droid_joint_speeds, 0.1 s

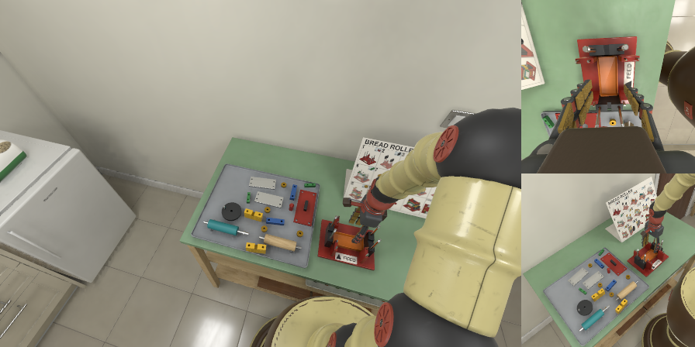R joints 27 5 41 109 1 25 80, 414 -196 137, 1 0 -100, -95 31 -1, 67. Torso joints 349. Base. Camera 51 184 974, 62 -4 -79, -6 -100 0

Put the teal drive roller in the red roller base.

[-0.25, -0.30, -0.19, 0.14, -0.01, 0.35, 0.26, 0.65, 0.000, 0.000, 0.000, 0.00]
